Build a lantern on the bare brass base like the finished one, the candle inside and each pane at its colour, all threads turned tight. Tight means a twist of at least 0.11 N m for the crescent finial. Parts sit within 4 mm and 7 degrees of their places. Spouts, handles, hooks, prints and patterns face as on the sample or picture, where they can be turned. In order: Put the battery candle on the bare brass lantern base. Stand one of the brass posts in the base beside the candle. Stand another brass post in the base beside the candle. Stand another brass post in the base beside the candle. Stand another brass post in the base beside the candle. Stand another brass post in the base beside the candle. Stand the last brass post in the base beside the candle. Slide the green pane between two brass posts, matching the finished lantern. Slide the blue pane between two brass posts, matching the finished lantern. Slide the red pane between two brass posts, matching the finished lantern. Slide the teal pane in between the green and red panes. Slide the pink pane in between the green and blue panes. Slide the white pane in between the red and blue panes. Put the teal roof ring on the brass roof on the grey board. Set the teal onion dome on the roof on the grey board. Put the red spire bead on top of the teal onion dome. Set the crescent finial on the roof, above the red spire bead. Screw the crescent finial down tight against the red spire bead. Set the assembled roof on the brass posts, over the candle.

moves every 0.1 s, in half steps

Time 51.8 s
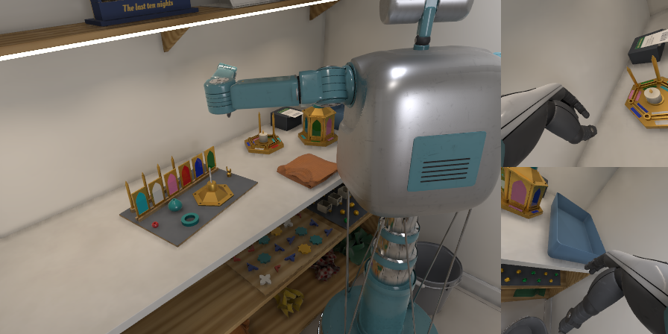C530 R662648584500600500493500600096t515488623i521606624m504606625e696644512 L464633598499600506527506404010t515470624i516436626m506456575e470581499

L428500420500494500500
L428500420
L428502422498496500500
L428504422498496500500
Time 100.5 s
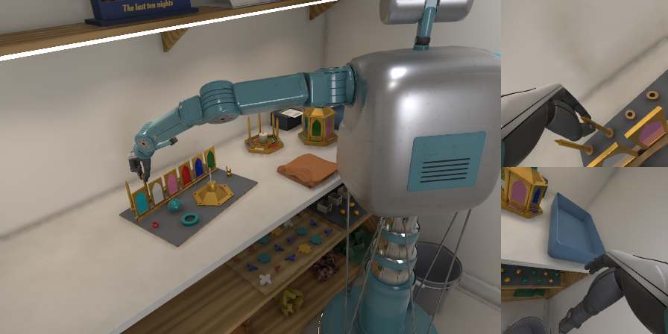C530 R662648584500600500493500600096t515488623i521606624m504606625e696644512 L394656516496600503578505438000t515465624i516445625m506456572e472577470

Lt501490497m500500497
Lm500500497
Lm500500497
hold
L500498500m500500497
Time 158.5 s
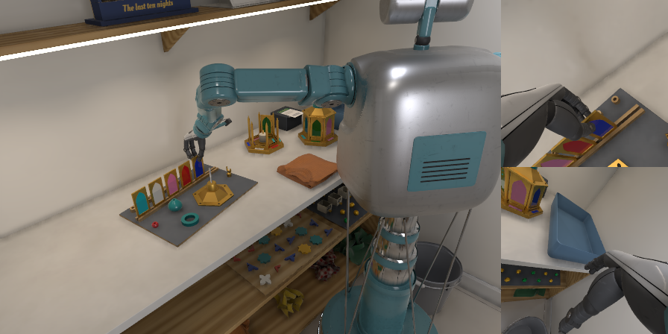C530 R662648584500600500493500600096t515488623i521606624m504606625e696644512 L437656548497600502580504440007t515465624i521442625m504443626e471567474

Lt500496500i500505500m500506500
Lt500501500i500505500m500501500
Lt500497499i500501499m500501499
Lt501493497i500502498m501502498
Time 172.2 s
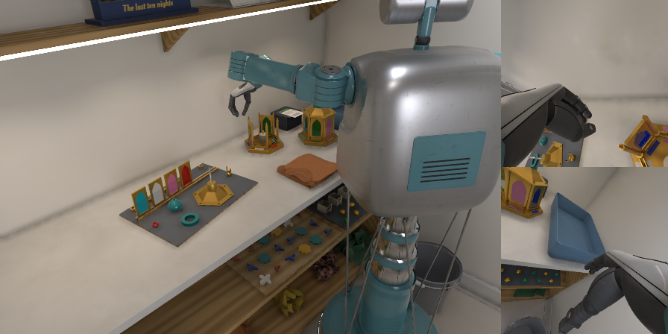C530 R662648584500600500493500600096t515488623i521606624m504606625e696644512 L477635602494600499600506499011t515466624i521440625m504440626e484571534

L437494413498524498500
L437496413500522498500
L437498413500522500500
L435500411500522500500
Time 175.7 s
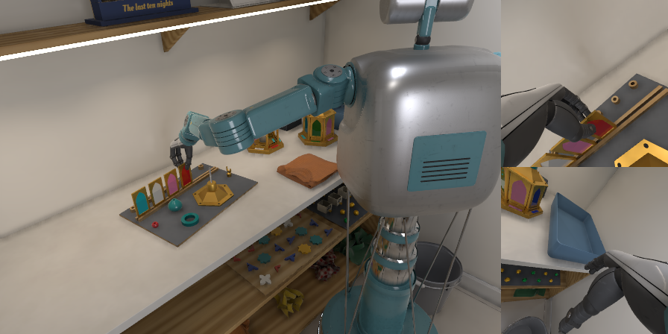C530 R662648584500600500493500600096t515488623i521606624m504606625e696644512 L427656534497600502580504440012t515467624i521439625m504440626e479591455

Lt500496500i500505500m500506499
Lt500496500m500505500
Lt500496500i500505500m500505500
Lt500501500i500505500m500499500
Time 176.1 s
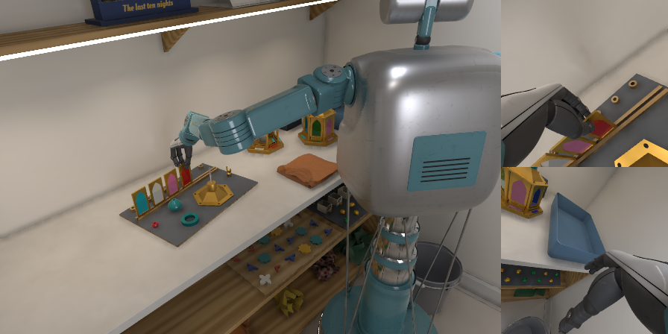C530 R662648584500600500493500600096t515488623i521606624m504606625e696644512 L427656534497600502580504440003t515463625i521444625m504446626e479591455

Li500505500
Lt501495498i500501499m500502499
Lt501489497i500502498m500504499
Lt501486496i500504497m501506498
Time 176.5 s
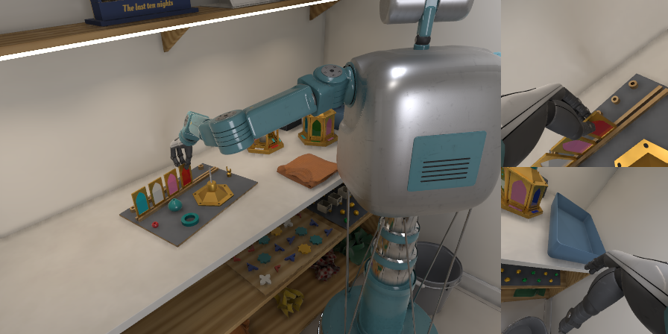C530 R662648584500600500493500600096t515488623i521606624m504606625e696644512 L427656534497600502580503440002t515463624i521446625m504447625e479591455

hold
Lt501490497i500506498
Lm500505498
Li499506498
hold
L500498500
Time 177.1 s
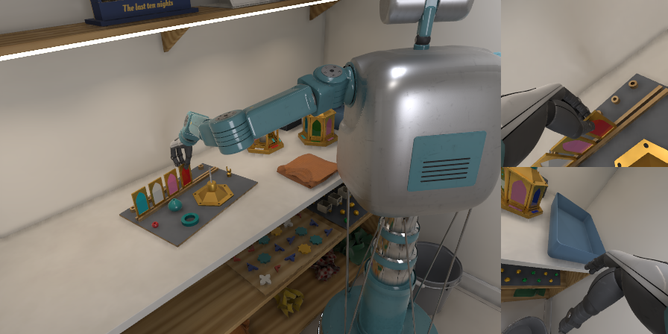C530 R662648584500600500493500600096t515488623i521606624m504606625e696644512 L427656534497600502580504440001t515462624i521446625m504446626e479591455

L500492500
L500486500
L500482500
L500482500
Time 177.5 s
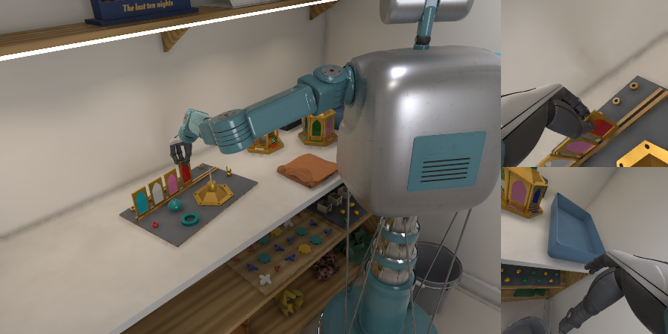C530 R662648584500600500493500600096t515488623i521606624m504606625e696644512 L427653534497600502580504440000t515462624i521446625m504447626e479590455

L500480500
L500476500
L504464503
L509450507e500496498
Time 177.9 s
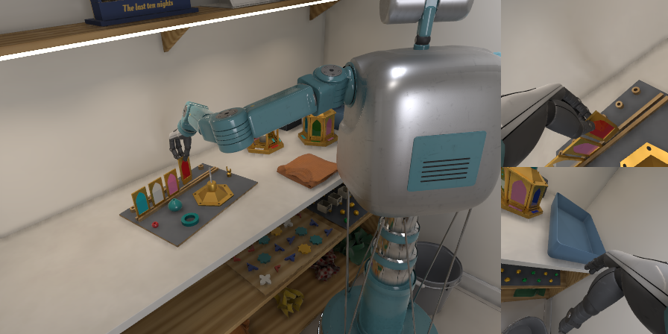C530 R662648584500600500493500600096t515488623i521606624m504606625e696644512 L427647535497600502580504440000t515462624i521446625m504447626e479589454

L527438524500502500500e497498504
L547434542500504500500
L561438554498506500500
L567448561498506500500
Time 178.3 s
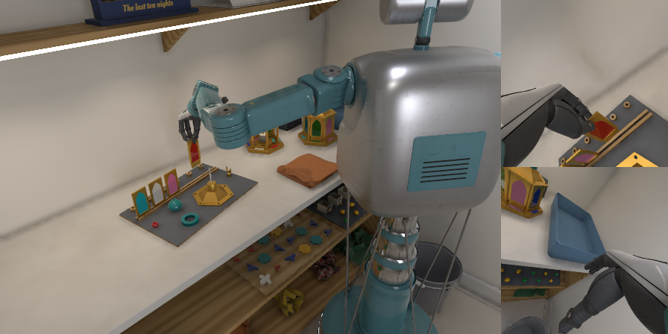C530 R662648584500600500493500600096t515488623i521606624m504606625e696644512 L438633544497600502578503438000t515462624i521446625m504447626e478587456

L572456564500506498500
L574460566500506498500
L576466566e479488554
L576470566500504500500e480488562
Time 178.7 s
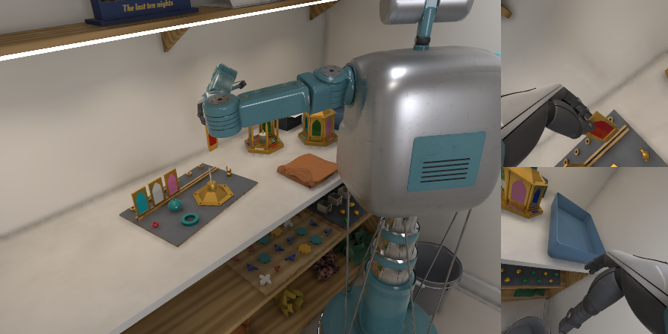C530 R662648584500600500493500600096t515488623i521606624m504606625e696644512 L452626556498600502576503435000t515462624i521446625m504447626e473584466

L576472568500506500500
L576472568500506500500
L578476569500506498500
L578478569500506498500
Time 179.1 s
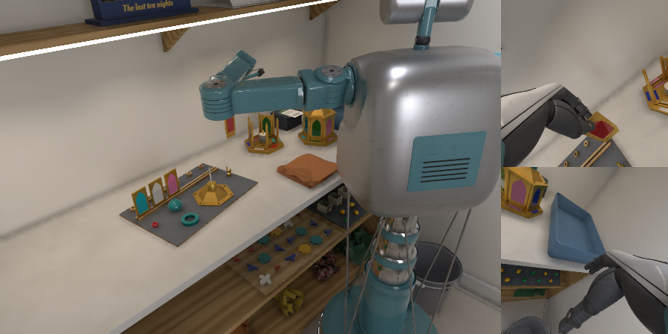C530 R662648584500600500493500600096t515488623i521606624m504606625e696644512 L471619573498600502573503432000t515462624i521446625m504447626e470579482

L578480569500506500500t500490497m500505497
L578482569500506500500
L580484569500506498500
L580486569e520470595
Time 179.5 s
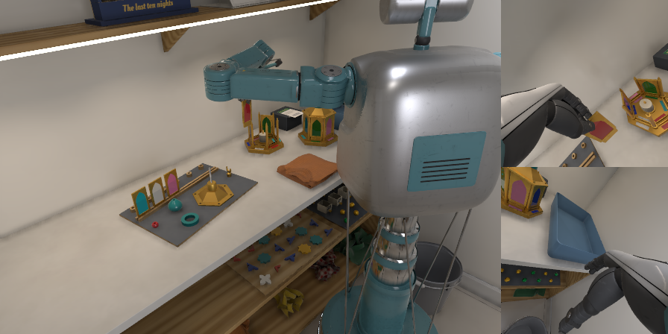C530 R662648584500600500493500600096t515488623i521606624m504606625e696644512 L488616588499600502570502429000t515462624i521446625m504448625e470573502

Re501498496 L578490569500504500500e528466594
L578494569500506500500
L576498568502506500500
L572504564502506500500
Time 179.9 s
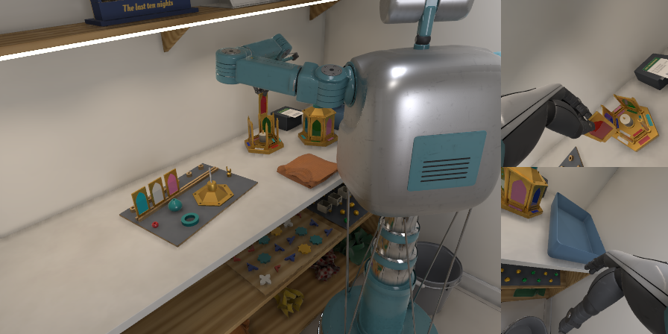C530 R662648584500600500493500600096t515488623i521606624m504606625e696644512 L503614601498600502568503427000t515462624i521446625m504448625e477567522

L554518547
L534526531500502500500
L516528514
L506524503
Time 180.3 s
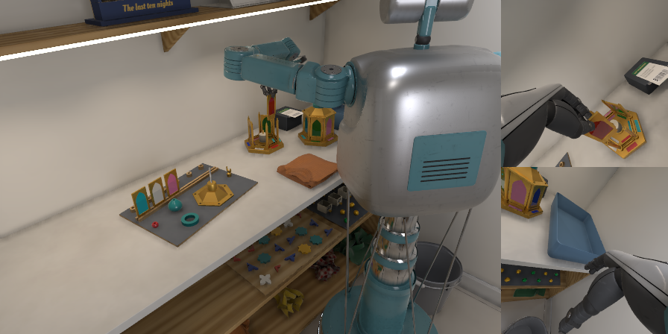C530 R662648584500600500493500600096t515488623i521606624m504606625e696644512 L511619609498600502566503425000t515462624i521446625m504448625e483567532

L500516500
hold
hold
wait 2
L498502498500506498500
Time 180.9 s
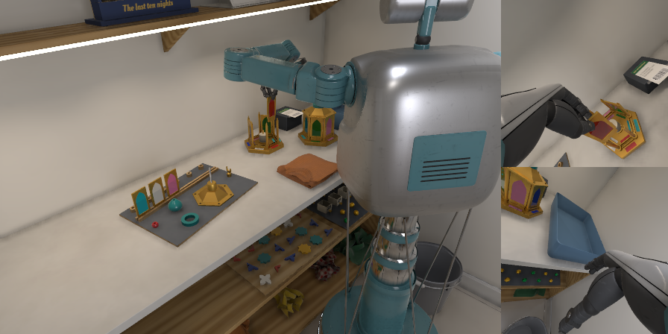C530 R662648584500600500493500600096t515488623i521606624m504606625e696644512 L511621609498600502566503425000t515462624i521446625m504448625e483568532

L498504500503510496500t499490497
L498508500503514494500e486498480
L498510500503516492500
L498516500503510494500
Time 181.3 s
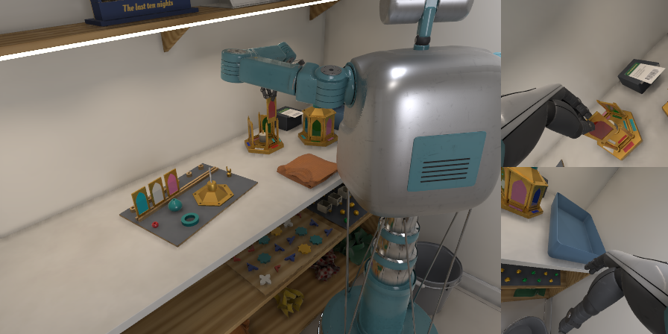C530 R662648584500600500493500600096t515488623i521606624m504606625e696644512 L511623609502600504559502419000t515462624i521446625m504447625e480569528

L498524500502504498500
L500530502
L500534500
L500546500
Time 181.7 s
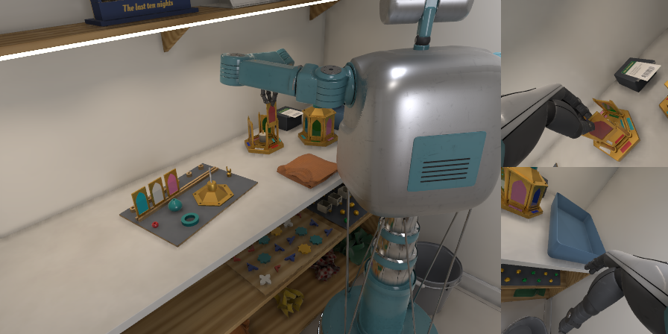C530 R662648584500600500493500600096t515488623i521606624m504606625e696644512 L511629609503600505557502418000t515462624i521446625m504447625e480571528

L500560500
L500570500
L500572500
L500556500
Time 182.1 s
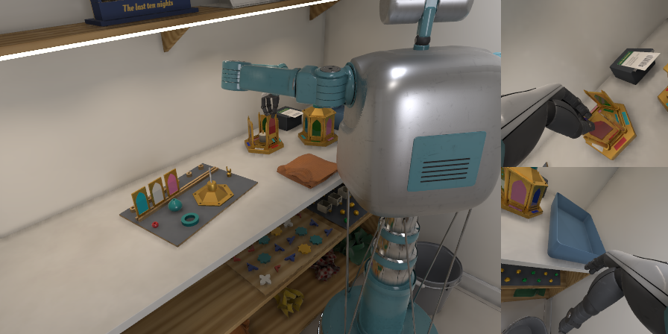C530 R662648584500600500493500600096t515488623i521606624m504606625e696644512 L511643609503600504557502418000t515462624i521446625m504447625e481577529

L500534500e503508504
L500514500e502500502
Le500500500
hold
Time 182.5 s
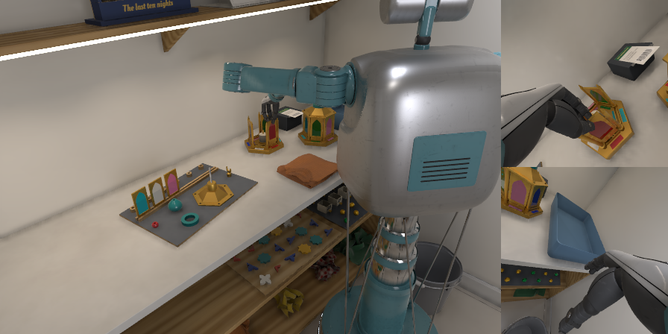C530 R662648584500600500493500600096t515488623i521606624m504606625e696644512 L511648609503600505557502418000t515462624i521446625m504447625e481578530

L500500500
hold
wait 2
L502502498500498500500
L502502498500494500500
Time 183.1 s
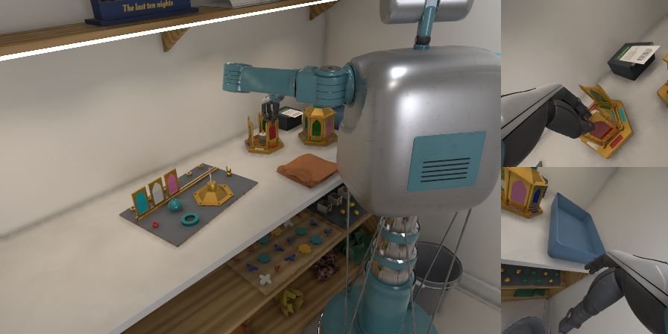C530 R662648584500600500493500600096t515488623i521606624m504606625e696644512 L511648609503600505558502419000t515462624i521446625m504447625e481578530

L502504500
L500504500
L500506500
L500506500
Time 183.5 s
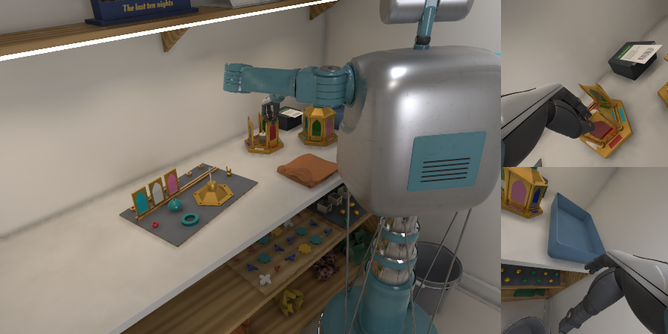C530 R662648584500600500493500600096t515488623i521606624m504606625e696644512 L511649609503600505560502420000t515462624i521446625m504448625e482579531

L500506500
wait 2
L500502500
L500500498
L500496500
L498494500
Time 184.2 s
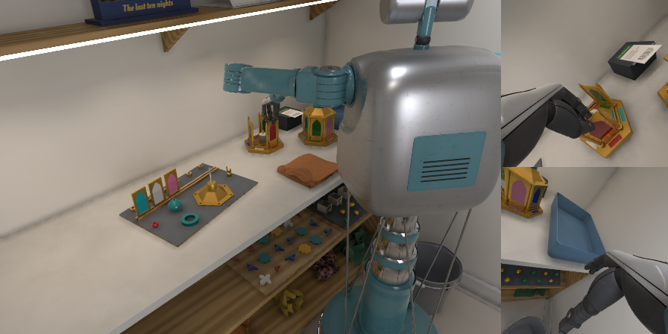C530 R662648584500600500493500600096t515488623i521606624m504606625e696644512 L511649609503600505560502420000t515462624i521446625m504447625e482579531

hold
L500498500
hold
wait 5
L502502500
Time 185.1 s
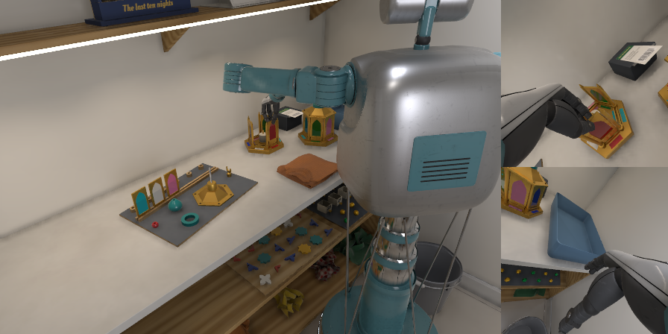C530 R662648584500600500493500600096t515488623i521606624m504606625e696644512 L511648609503600505560502420000t515462624i521446625m504447625e482579531

L502504502
L500506502
L500506500t498490496i500505498m501505498
L500506500
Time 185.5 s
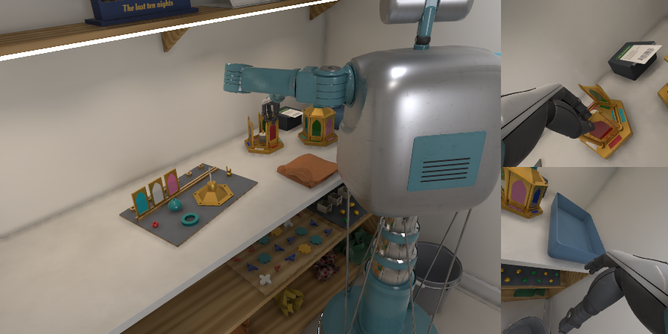C530 R662648584500600500493500600096t515488623i521606624m504606625e696644512 L511649609503600505560502420000t515462624i521446625m504447625e482579531

hold
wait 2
L500502498
L500498498
L500496500
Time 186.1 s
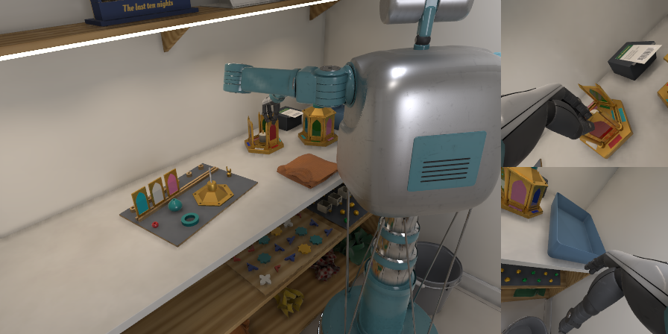C530 R662648584500600500493500600096t515488623i521606624m504606625e696644512 L511649609503600505560502420000t515462624i521446625m504447625e482579531

L500494500
L500494500
hold
hold
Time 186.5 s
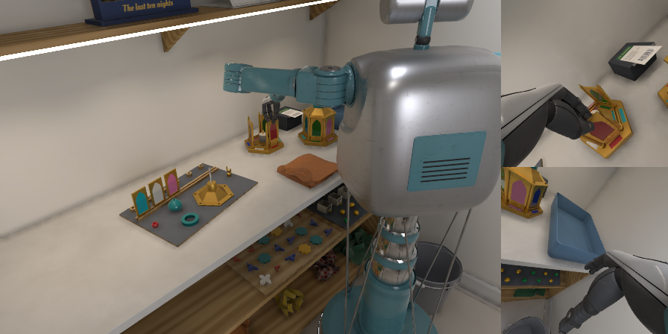C530 R662648584500600500493500600096t515488623i521606624m504606625e696644512 L511648609503600505560502420000t514462624i521446625m504447625e482579531

hold
Lt500490497
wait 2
L500500500502498502500
L498500500501496504500
L500502502501496506500
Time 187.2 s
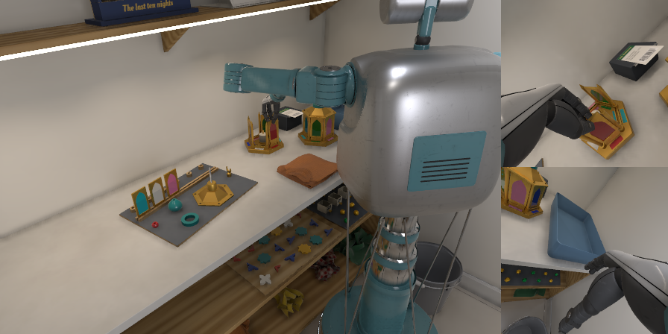C530 R662648584500600500493500600096t515488623i521606624m504606625e696644512 L511648609502600506561503421000t515462624i521446625m504447625e482579531

L500502502501496504500
L498500500502498502500
hold
L500500500
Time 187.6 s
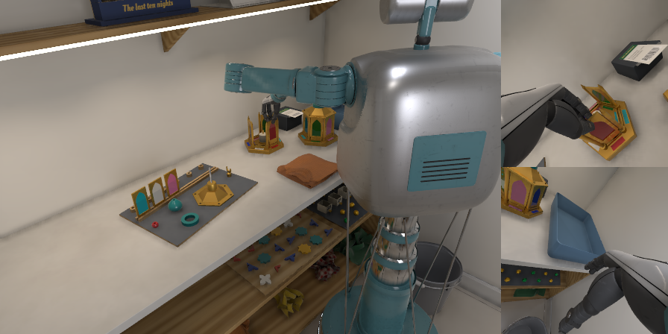C530 R662648584500600500493500600096t515488623i521606624m504606625e696644512 L511648609499600506562505422000t515462624i521446625m504447625e483579532

hold
hold
hold
hold
L496502499500498500500
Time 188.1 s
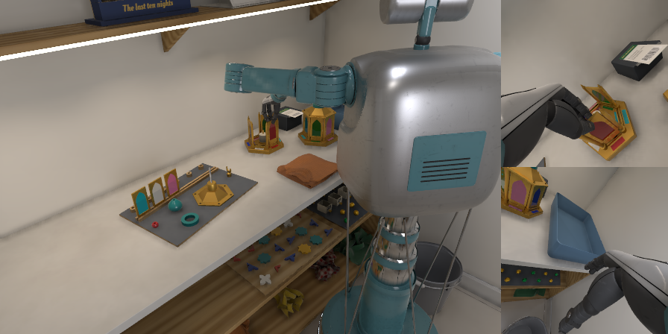C530 R662648584500600500493500600096t515488623i521606624m504606625e696644512 L511648609499600507562506422000t515462624i521446625m504447625e483579532

L494502501500496500500
L496504501
L498506500t500490497m500506497
L500506500
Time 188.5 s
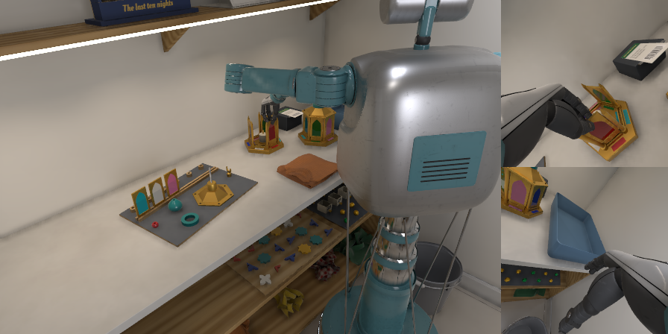C530 R662648584500600500493500600096t515488623i521606624m504606625e696644512 L510649610499600507563506423000t515462624i521446625m504447625e483580532

L500506500
L500508500
Le501494504
hold
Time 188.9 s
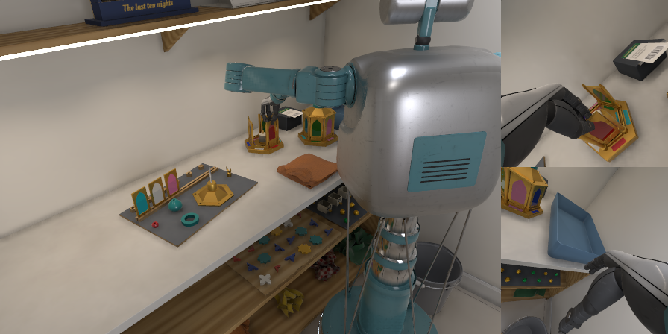C530 R662648583500600500493500600096t515488623i521606624m504606625e696644512 L510649610499600507563506423000t515462624i521446625m504447625e483579532

hold
hold
hold
L500504500
L500500500
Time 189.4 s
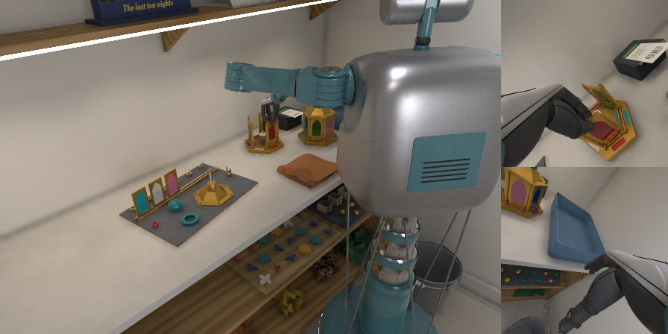C530 R662648584500600500493500600096t515488623i521606624m504606625e696645512 L510649610499600507563506423000t515462624i521446625m504447625e483579533

L500498500
L500496500
L500494500
hold
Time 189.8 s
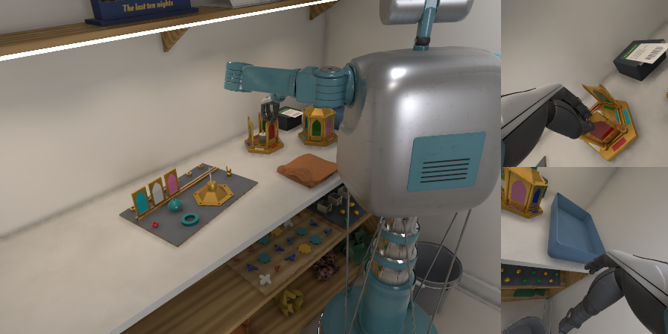C530 R662648584500600500493500600096t515488623i521606624m504606625e696645512 L510648610499600506563506423000t515462624i521446625m504447625e483578532

hold
hold
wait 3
L502502498
L507502495500502500500
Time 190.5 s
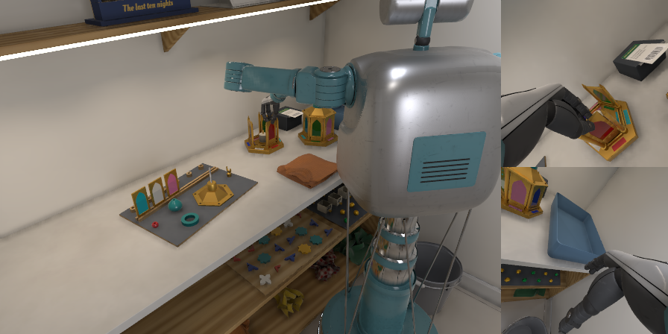C530 R662648584500600500493500600096t515488623i521606624m504606625e696645512 L510648609499600507563506423000t515462624i521446625m504448625e483578532

L504504497
L500504498
L500506500
L500506500
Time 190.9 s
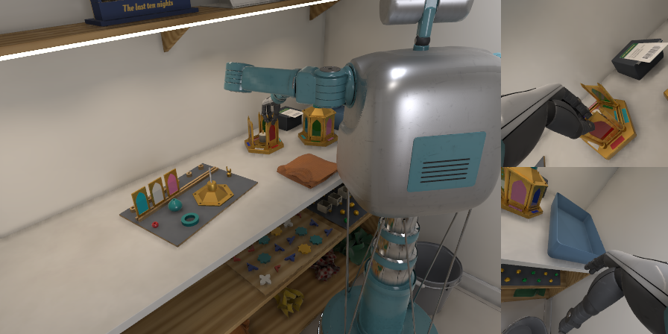C530 R662648584500600500493500600096t515488623i521606624m504606625e696645512 L511649609499600506562506422000t515462624i521446625m504448625e483579532

L500504500
L500502500
hold
hold
L502504500
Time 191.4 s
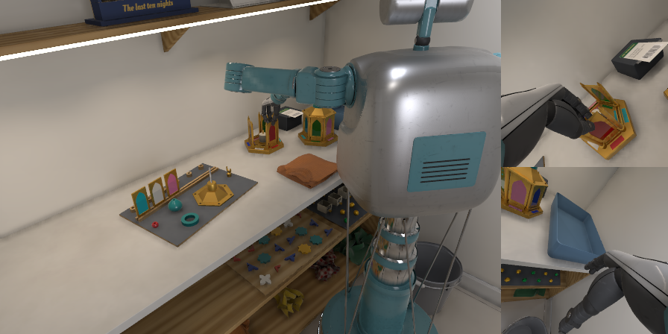C530 R662648584500600500493500600096t515488623i521606624m504606625e696645512 L511650609499600507562506422000t515462624i521446625m504447625e483579532

L502508498500500502500
L502510498
L502508498
L502504500
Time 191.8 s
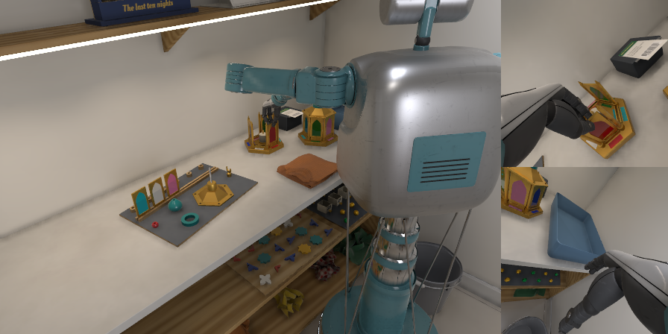C530 R662648584500600500493500600096t515488623i521606624m504606625e696645512 L511651609498600506562506422000t515462624i521446625m504448625e483580533

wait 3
Lt500495498i500502499m500503498
Lt501500500i500501500m500501500
Lt500501500i500499500m500499500
Lt500501500i500498500m500498500
Lt500502500i500497500m500497500
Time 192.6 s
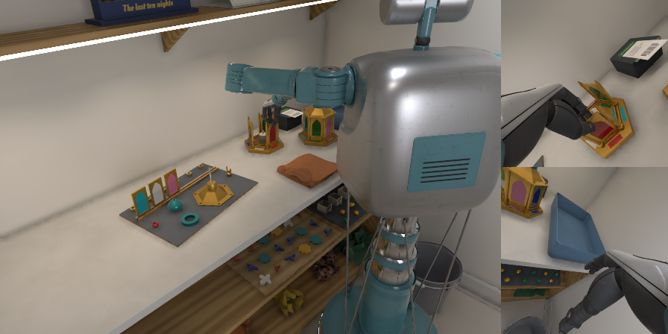C530 R662648584500600500493500600096t515488623i521606624m504606625e696645512 L511652609498600506562506422003t515464625i521445625m504446625e483580533

Lt500503500i500497500m500497500
Lt500503500i500497500m500497500
Lt500501500i500497500m500495500
hold
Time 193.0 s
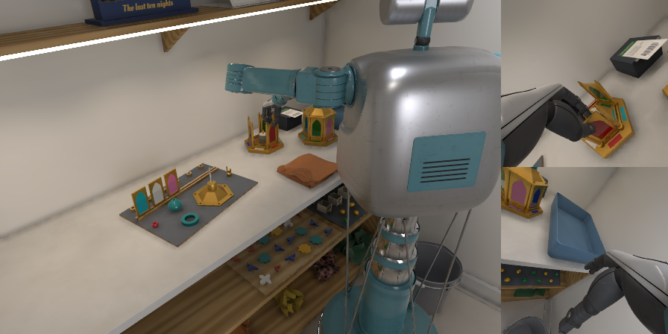C530 R662648584500600500493500600096t515488623i521606624m504606625e696645512 L511652609498600506562506422009t515467625i521442625m503443625e483580533

hold
Lm501499500
hold
hold
